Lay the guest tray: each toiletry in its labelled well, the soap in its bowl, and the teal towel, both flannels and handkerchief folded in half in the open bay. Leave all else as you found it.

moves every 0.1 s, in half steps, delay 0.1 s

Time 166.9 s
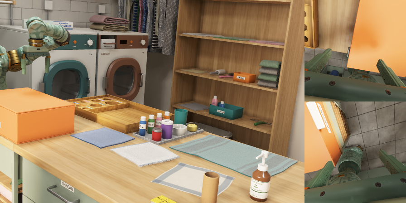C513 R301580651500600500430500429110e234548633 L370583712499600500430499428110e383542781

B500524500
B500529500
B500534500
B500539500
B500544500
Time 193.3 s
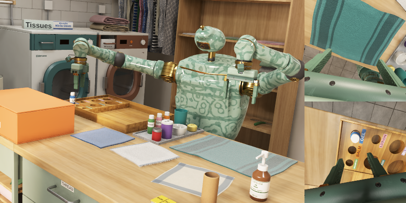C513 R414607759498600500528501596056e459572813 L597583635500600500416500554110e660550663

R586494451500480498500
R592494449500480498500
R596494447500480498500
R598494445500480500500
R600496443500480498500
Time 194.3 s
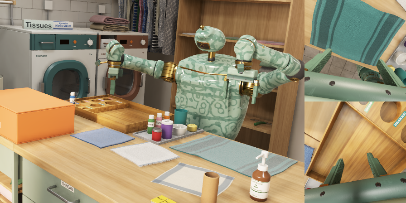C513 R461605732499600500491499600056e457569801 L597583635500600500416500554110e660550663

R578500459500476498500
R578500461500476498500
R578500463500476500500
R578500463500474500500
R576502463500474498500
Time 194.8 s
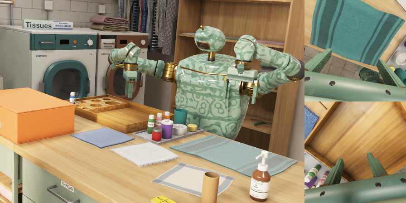C513 R483605721499600500471500596056e457567786 L597583635500600500416500554110e660550663

R576504463498476498500
R578504465498476500500
R578504465500476500500
R576504465500474500500
R576506465500474498500
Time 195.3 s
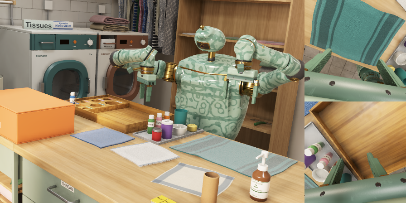C513 R503607711499600500450499586056e462565768 L597583635500600500416500554110e660550663

R578506467500476498500
R578506467498476500500
R574506469498476500500
R562506475500480500500
R544504480500486500500
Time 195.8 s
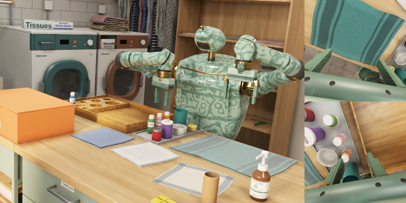C513 R523608702499600500431500573056e471564750 L597583635500600500416500554110e660550663

R524502490
R508500498498498498500
hold
hold
R496528496500498500500
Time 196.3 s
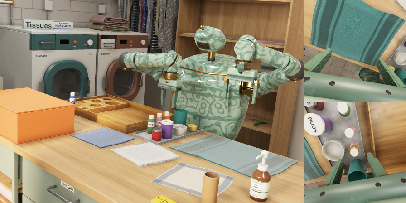C513 R529609699500600500427500568056e475564746 L597583635500600500416500554110e660550663

R492556492
R492566494
R496560498
R500550500500500500500
R500544502
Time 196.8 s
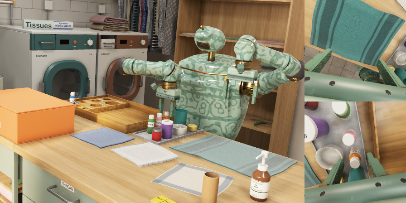C513 R528621698500600500426500567056e473571745 L597583635500600500416500554110e660550663

R500526500
hold
R502500502
hold
R500500502500500500497
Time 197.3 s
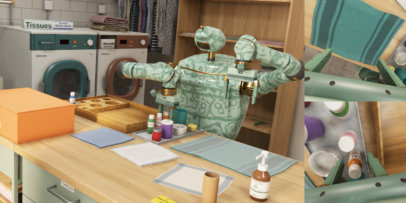C513 R528628698500600500426500567056e473575745 L597583635500600500416500554110e660550663

hold
R500498500500500500497
hold
R500498500500500500497
hold
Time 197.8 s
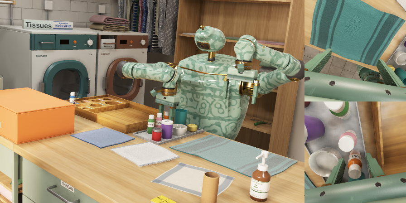C513 R528628698500600500426500567050e473575745 L597583635500600500416500554110e660550663

R500500502500500500497
hold
R502500502500500500497
hold
R500498500500500500497
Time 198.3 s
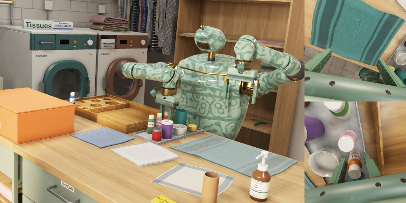C513 R528628698500600500426500567041e473575745 L597583635500600500416500554110e660550663

hold
R500498502500500500497
hold
R500500502500500500497
hold
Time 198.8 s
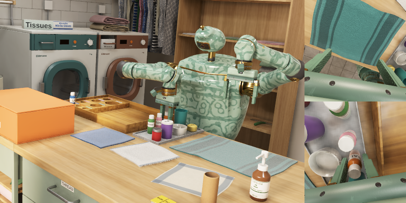C513 R528628698500600500426500567035e473575745 L597583635500600500416500554110e660550663

R500500500500500500497
hold
R502498502500500500497
hold
hold
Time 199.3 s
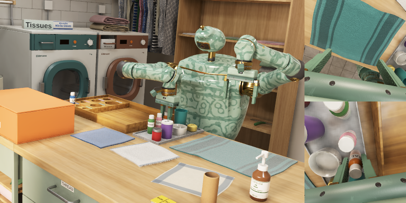C513 R528628698500600500426500567029e473575745 L597583635500600500416500554110e660550663

R500498500500500500497
hold
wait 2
R500476502
R500452502
R500434504
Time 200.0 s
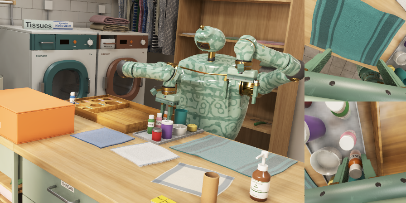C513 R528625698500600500426500567029e473574745 L597583635500600500416500554110e660550663

R500430506
R494446506500508500500e500474508
R488470510500516500500e494494510
R472484516500522500500
R456488522500526500500
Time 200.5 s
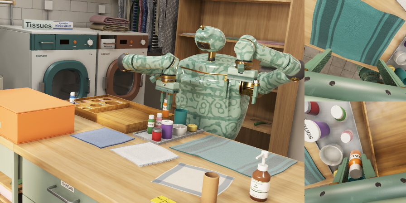C513 R526612699500600500432500573029e473566747 L597583635500600500416500554110e660550663

R440490530498528500500
R428492535500528502500
R416492539500528502500
R408492541500528500500
R402494545500528500500
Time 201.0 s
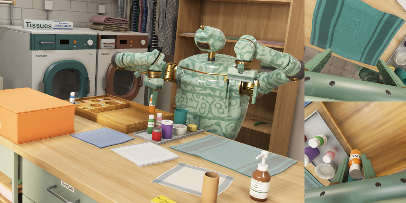C513 R507610707500600499452500588029e464566762 L597583635500600500416500554110e660550663

R398494547500528500500
R400496547500528500500
R402496547500528502500
R406498545500528502500
R414498543500526500500
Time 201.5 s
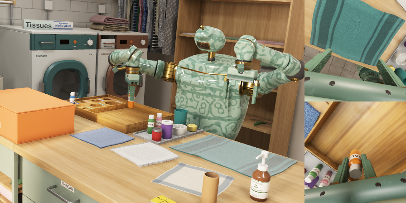C513 R481609719500600499476501597029e457567785 L597583635500600500416500554110e660550663

R416498541500526500500
R416498541502526502500
R414500543502526502500
R414500543500524500500
R412500545500524500500
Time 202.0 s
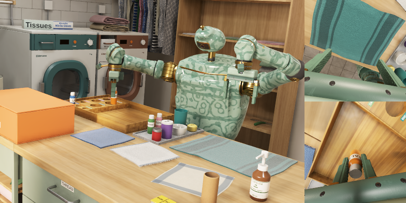C513 R459609731500600500500500600029e457570800 L597583635500600500416500554110e660550663

R414498545500524502500
R416498545500524502500
R418500543500524500500
R420502541500524500500
R424502539500524502500
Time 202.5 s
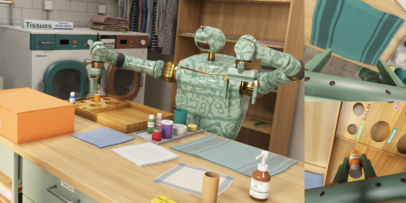C513 R436609742501600499522501598029e458572809 L597583635500600500416500554110e660550663

R432500537500524502500
R440500536500524502500
R448504532500522502500
R456510528500518502500
R462520524500512500500
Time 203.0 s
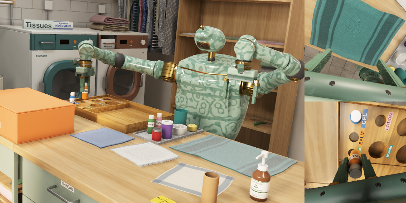C513 R420610752500600499541501591029e458573811 L597583635500600500416500554110e660550663

R468530520500508500500
R478532516502506500500
R486524510500504502500
R494512506500502502500
hold
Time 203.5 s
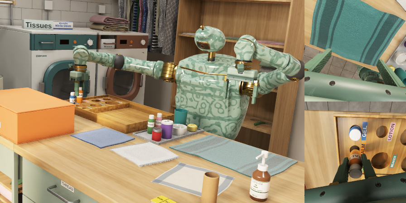C513 R413617756500600499547501588029e458575812 L597583635500600500416500554110e660550663

hold
hold
R498504498
R498508498
R498508498
R500506500
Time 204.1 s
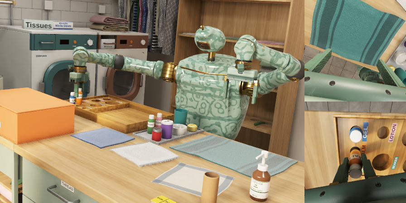C513 R413619756500600500547500588029e458575812 L597583635500600500416500554110e660550663

R500510500
R500516500
R500520500
R500520502
R502518502
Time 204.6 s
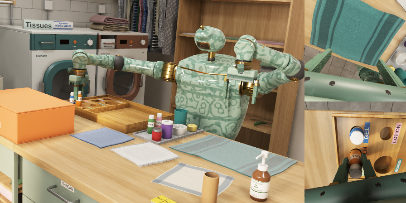C513 R412623755500600500547500588029e458576812 L597583635500600500416500554110e660550663

R502516500
R500510500
hold
hold
hold
R502498502500500500527
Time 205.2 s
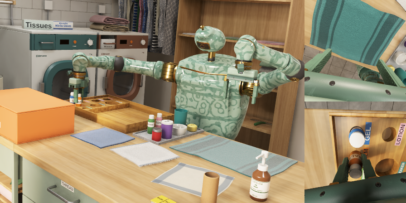C513 R412626756499600500547501588029e458577812 L597583635500600500416500554110e660550663

hold
hold
R500500500
hold
hold
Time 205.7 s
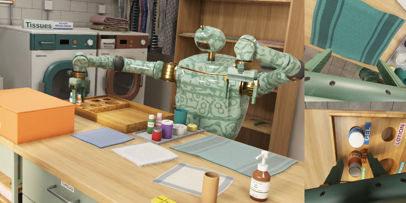C513 R413626756499600500547501588056e458577812 L597583635500600500416500554110e660550663

hold
hold
hold
hold
hold
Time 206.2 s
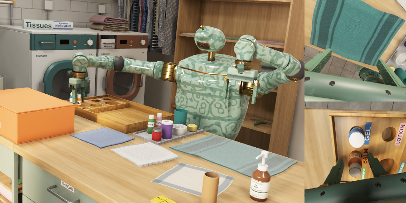C513 R412626756500600500547500588056e458577812 L597583635500600500416500554110e660550663

hold
hold
R502476500
R502452502
R500434502
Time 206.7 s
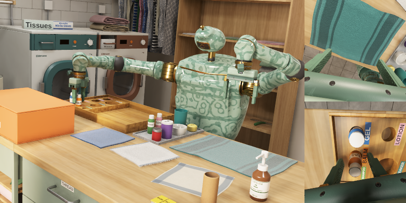C513 R413625756500600500547500588056e458577812 L597583635500600500416500554110e660550663

R500430500
R502444498500496500500
R508462496500490500500
R518478490500482500500
R530484482500476500500
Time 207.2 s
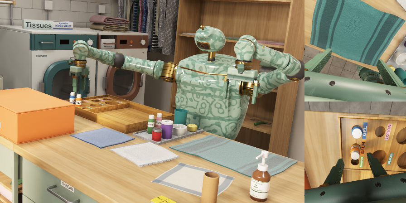C513 R413610755499600499544501590056e458572810 L597583635500600500416500554110e660550663

R546488472500474500500
R560488462500474500500
R574490455502474500500
R582490451502474500500
R588492447500474498500
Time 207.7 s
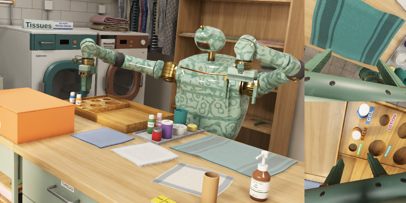C513 R426607747499600500523500597056e458571809 L597583635500600500416500554110e660550663

R590494443500474498500
R594494441500474498500
R597494439500476500500
R594496441500476500500
R590498445498474498500
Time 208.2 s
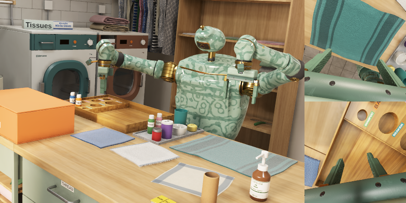C513 R450605732499600500500500600056e457569801 L597583635500600500416500554110e660550663

R582498449498474498500
R578498451500474498500
R574498453500474498500
R572500455500474500500
R572502455498476500500
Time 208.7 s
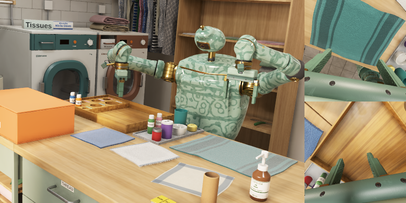C513 R471605718500600500476500597056e457567787 L597583635500600500416500554110e660550663

R574502455498476500500
R572502455500474498500
R572502455500474498500
R572504455500474500500
R572504455498474500500
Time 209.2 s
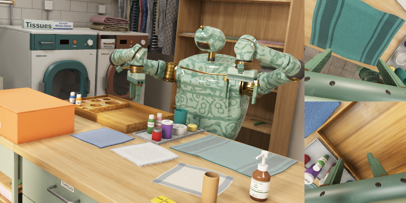C513 R490606706500600500454500589056e461565770 L597583635500600500416500554110e660550663

R570504455498474500500
R570506455500476500500
R572508455500476500500
R570508457500476498500
R558506466498480498500
